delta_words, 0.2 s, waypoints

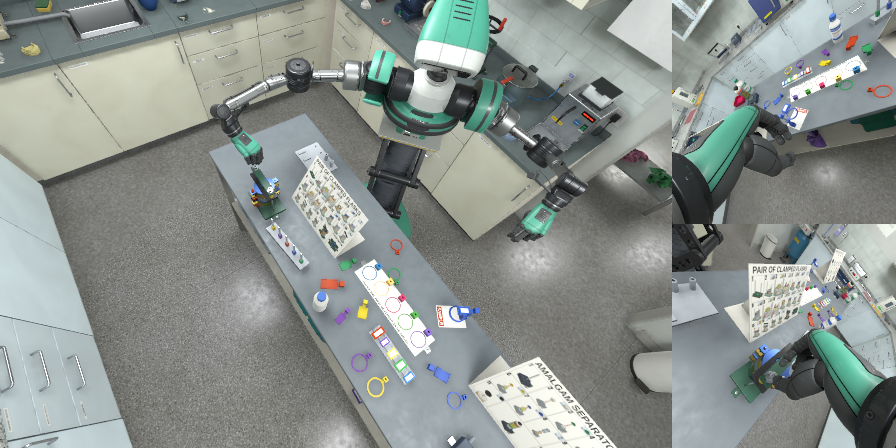R -219 988 776, -1 100 0, 85 1 -53, 7, tips 15 31 124, 15 63 125, 7 44 74, -10 40 66, -21 39 59. L 712 892 460, 0 100 0, 62 0 79, 18, tips 15 -31 124, 23 -64 125, 6 -63 125, -10 -40 66, -22 -39 59. Base. Camera 1214, 9 88 46, 99 -10 0

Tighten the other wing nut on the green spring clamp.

R left 1 down 3 near 1 tipaway 0 open 1t500500500i500500500m500500500r500500500l501499500 L right 0t500501500i500500500m500500500r500500500l500500500
